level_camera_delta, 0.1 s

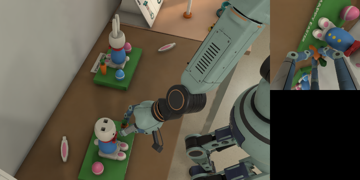R -25 740 428, -59 79 15, -77 -61 19, 16, tips 0 -12 144, 17 8 146, -16 8 146. Base. Camera 807, 0 79 61, 100 0 0

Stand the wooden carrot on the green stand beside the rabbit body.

R500504500500500500485t500501500i487498495m513498495 B500500500
